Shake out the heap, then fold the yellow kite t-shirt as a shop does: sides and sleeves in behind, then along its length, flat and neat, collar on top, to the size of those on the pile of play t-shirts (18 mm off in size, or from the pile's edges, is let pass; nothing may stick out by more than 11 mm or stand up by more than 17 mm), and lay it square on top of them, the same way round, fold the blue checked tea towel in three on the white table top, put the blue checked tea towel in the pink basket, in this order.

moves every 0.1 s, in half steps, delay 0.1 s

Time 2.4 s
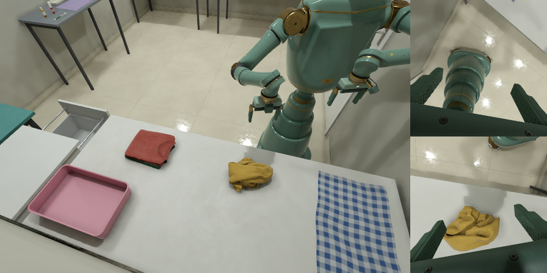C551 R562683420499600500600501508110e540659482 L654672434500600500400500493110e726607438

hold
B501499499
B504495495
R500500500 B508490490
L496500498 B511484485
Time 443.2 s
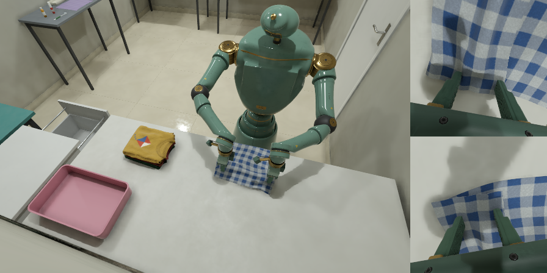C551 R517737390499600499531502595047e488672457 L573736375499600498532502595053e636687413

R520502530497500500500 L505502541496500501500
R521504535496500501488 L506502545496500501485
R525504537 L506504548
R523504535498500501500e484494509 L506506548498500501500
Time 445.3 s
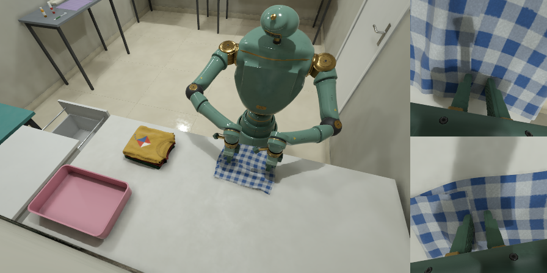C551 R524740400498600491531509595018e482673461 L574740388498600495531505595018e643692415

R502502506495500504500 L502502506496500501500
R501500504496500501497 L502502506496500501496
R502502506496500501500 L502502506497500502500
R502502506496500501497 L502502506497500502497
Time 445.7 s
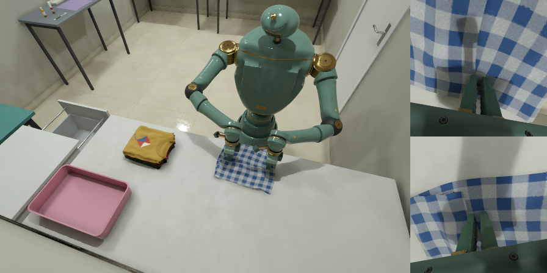C551 R524740401496599488531513594007e481674462 L574740389497600492532508595008e645692415

R503502508496500501500 L505502506
R502500506496500501507 L504502505497500500507
L502502503497500500500
hold
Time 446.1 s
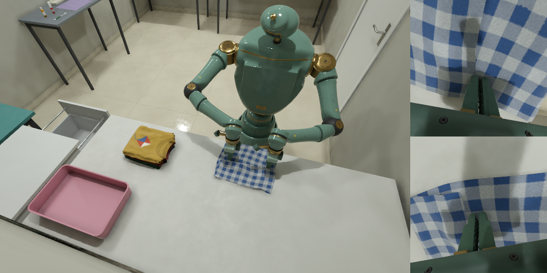C551 R525740402495599485531516594004e480674463 L575740390497599490532511594004e646693415

hold
hold
hold
hold
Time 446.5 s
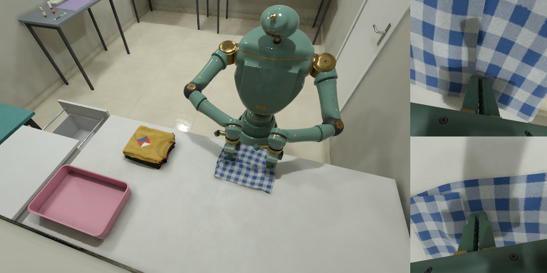C551 R525740402495599485531516594004e480674463 L575740390497599490531511594004e646693415

hold
hold
hold
hold
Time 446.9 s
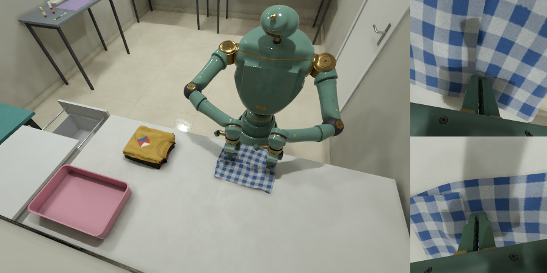C551 R525740402495599485531516594004e480674463 L575740390497599490531511594004e646693415

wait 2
R500492503 L501494502
R498486501501500502511 L501486502500500500511
R498488494506500498500 L501486504503500500500
R498494487510500497517 L502494506506500498512
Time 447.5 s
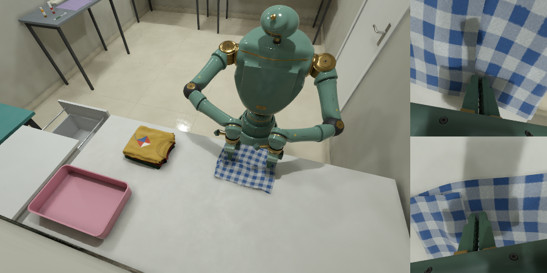C551 R525738402495599486531515594015e480673463 L575738390497599490532510594015e646692415

R496498485512500496500 L502498506506500498500
R496500488512500496500 L502500506506500498500
R498508494508500497500 L501508504
R500514497502500499494 L500514503502500499495
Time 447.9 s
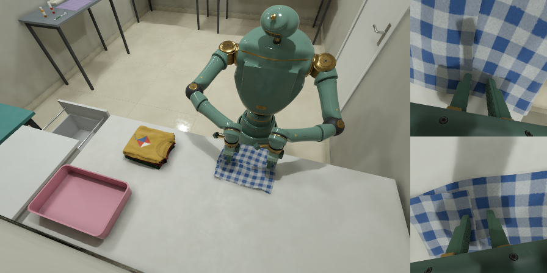C551 R524738399498600495531506595027e483673460 L575738392498600495532506595025e646691415

R501510504 L501510504500500500500
R502502506498500501495 L502504506498500501494
R502500506497500502500 L503502508496500501500
R502500506498500501494 L502502506497500500495
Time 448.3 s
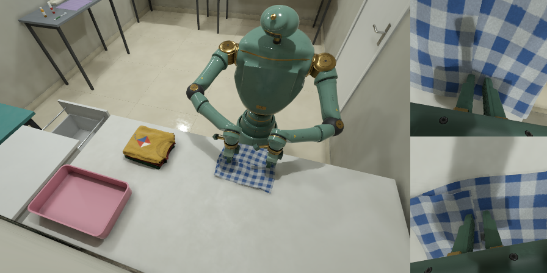C551 R524740400498600494531506595015e483673461 L575740392498600494532506595014e646692415

R502500509497500500500 L502502506498500501500
R502500509 L502502506498500501497
R503500508498500501500 L503502508
R502500506498500501497 L503502508497500500505
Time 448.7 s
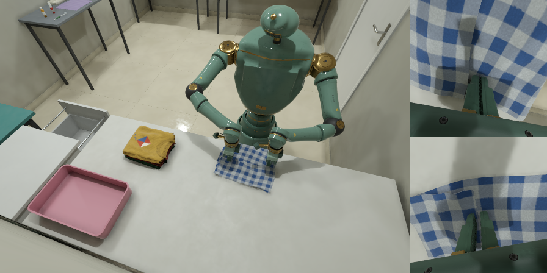C551 R524740402497600492531508595009e482673462 L576740394497600493532508595002e647693415

hold
R501500502500500500505
hold
hold
